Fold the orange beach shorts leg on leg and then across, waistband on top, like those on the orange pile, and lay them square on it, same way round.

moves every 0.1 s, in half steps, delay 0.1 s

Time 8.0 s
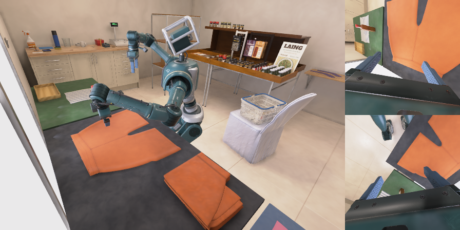C530 R436581546500600499499499400110e452541619 L418607432475577559542564435110e499593414

L437566566499496485500e435522518
L438558568495498485500e434512522
L442552570490498486500e433500524
L445544567485498488500e434494527
L447540566483500489500e437490530
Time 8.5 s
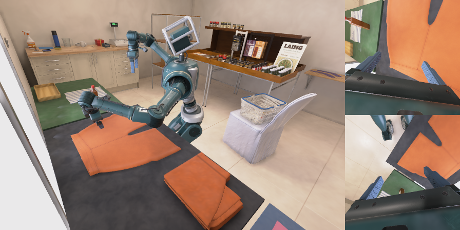C530 R436581546500600499499499400110e452541618 L401623449485580558552556436110e482597419

L451534561479500492500e439482531
L455528551476498495500e446472529
L458522544474498496500e448468531
L459514534473498498500e454464532
L460510528471496502500e456462531
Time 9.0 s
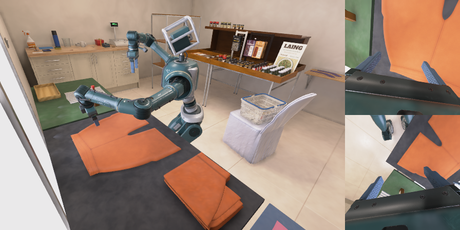C530 R436581546500600499499499400110e452541618 L388632464490591541556539427110e466592427

Re501498503 L463504518471496504500e465458532
L466498511470496506500e467460530
L467492503472496506500e474458529
L467488498471494508500e476456529
L469484492473494509500e481458527
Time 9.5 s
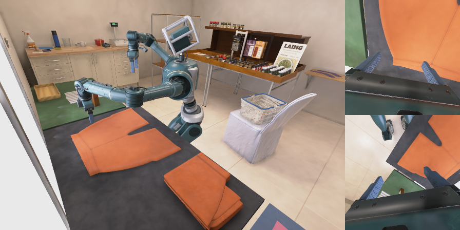C530 R436581546500600499499499400110e452540619 L378632469486598515558520421110e456581436

L472478489475496510500e486458525
L473476486475496510500e491458524
L476474485477494510500e492462522
L478476483479494509500e495468519
L481476482484496509500e496472516
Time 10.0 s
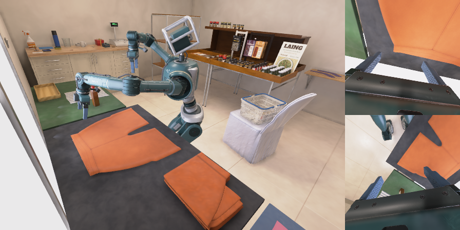C530 R436581546500600499499499400110e452540619 L371627466478597491561507421110e452570443

L485478484485496507500e496476516
L488480487487498506500e498482512
L491484490490498505500e501484509
L493488491494498504500e500486506
L495492496497498503500
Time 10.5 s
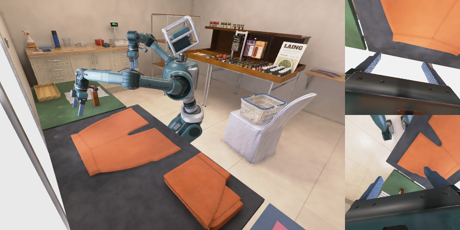C530 R436581546500600499499499400110e452540619 L367621462472594478563500422110e452564446

L498496499497500501500
L500500500
hold
hold
R497516501500496500500 L498508499
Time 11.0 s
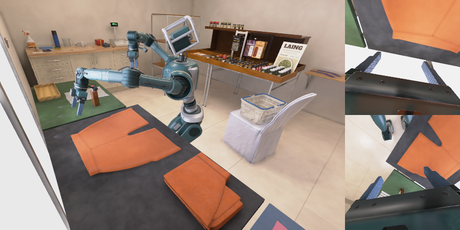C530 R436581546500600499499499400110e452540619 L366620461471593476563500423110e452563447

R494532504500490500496 L496514500500500500496
R492544505500488500500 L493520502
R493548508500486500496 L493522502500500500497
R491554507500484500500 L492524499
R490560509500484500497 L492526499502500501497
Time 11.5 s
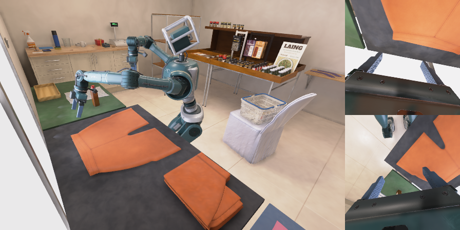C530 R435591547500600499509499400104e449545621 L365625461471593476563500423103e451565448

R488566508500482500500 L491530501
R488570508500480500496 L489532500500500500497
R488572508500480500500e486534510 L489534502
R488574510500480500497e488534510 L489534500500500500496
R486576510500478500500e486538510 L490534498
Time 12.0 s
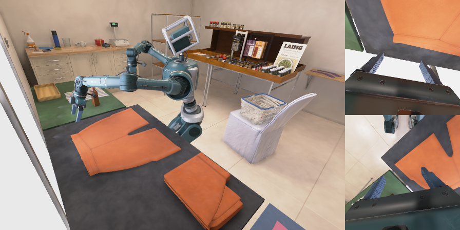C530 R431609550500600500525500403094e445554624 L362633462471593477563500423093e448569449

R486578510500478500496 L487534500500500500497
R486578510500478500500 L489536502
R488576510500478500497 L489536502500500500497
R488574510500480500500 L489534500
R488570508500480500497 L489532500500500500497
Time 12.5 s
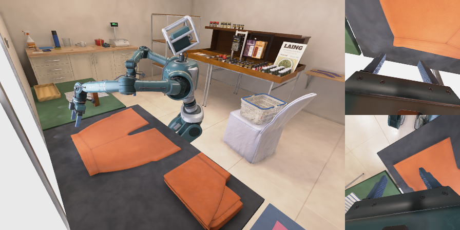C530 R428630552500600500545500410087e441565626 L359642462471593476564500423087e445575452

R488566508500480500500 L489530500
R488560508499482502500e495528502 L492528499e493510512
R491556507499484502500e496526500 L494526500
R492552505500486500496e496526500 L493522502499500502496
R492544505500488500500e496522499 L494520500500500500500
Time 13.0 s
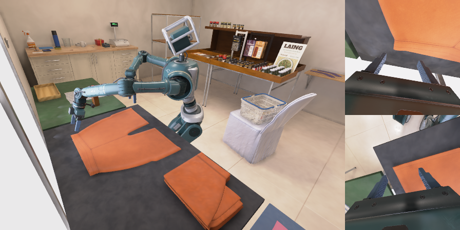C530 R425647554500600500559500419080e439575627 L357650462471593476564500423080e443579455

R494538504500490500500 L494516498
R497522503500494500500 L497510501
L499504502
hold
hold
R498504499500500500497 L498506499500500500497
